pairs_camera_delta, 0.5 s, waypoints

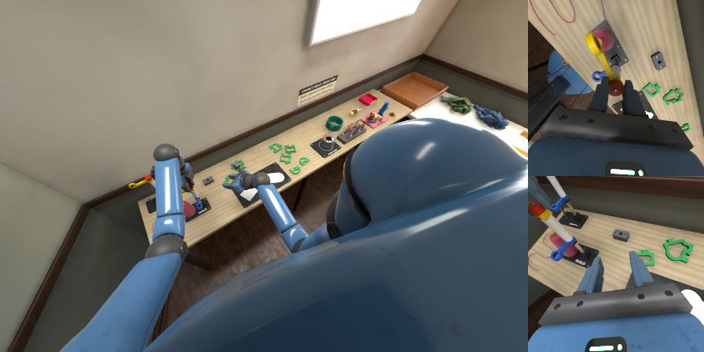R -176 27 871, -74 2 68, 44 -74 50, 47. L -337 48 793, -1 55 84, 17 -82 54, 27. Base. Camera 895, 0 -56 -83

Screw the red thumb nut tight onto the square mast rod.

R: position x=+0 y=+1 z=-2 rotation rx=+0.1 ry=+0.0 rz=+0.0 | L: position x=+1 y=+3 z=-3 rotation rx=-0.7 ry=+1.9 rz=+2.7 grip=+17
